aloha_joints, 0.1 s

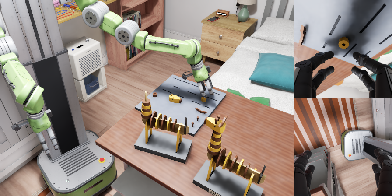R joints 2 -35 95 28 135 127 -47, 387 -194 93, -23 0 -97, -97 1 23, 126, tips 18 -74 147, 18 74 147, -18 74 147, -18 -74 147. L joints 31 27 27 36 15 -77 -53, 610 562 78, 30 29 -91, -70 71 0, 39, tips 18 28 147, 18 -27 147, -18 -27 147, -18 27 147. Torso joints 801. Base. Camera 1234 -314 855, -62 48 -62, 63 77 -3
[0.537, 0.466, 0.470, 0.629, 0.256, -1.351, -0.924, 0.31, 0.018, 0.028, 0.147, 0.018, -0.027, 0.147, -0.018, -0.027, 0.147, -0.018, 0.027, 0.147, 0.037, -0.608, 1.656, 0.490, 2.362, 2.217, -0.819, 1.00, 0.018, -0.074, 0.147, 0.018, 0.074, 0.147, -0.018, 0.074, 0.147, -0.018, -0.074, 0.147, 0.801, 0.000, 0.000, 0.000]

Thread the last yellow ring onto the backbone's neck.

[0.536, 0.474, 0.452, 0.622, 0.245, -1.324, -0.930, 0.31, 0.018, 0.028, 0.147, 0.018, -0.027, 0.147, -0.018, -0.027, 0.147, -0.018, 0.027, 0.147, 0.037, -0.608, 1.656, 0.490, 2.362, 2.217, -0.820, 1.00, 0.018, -0.074, 0.147, 0.018, 0.074, 0.147, -0.018, 0.074, 0.147, -0.018, -0.073, 0.147, 0.801, 0.000, 0.000, 0.000]
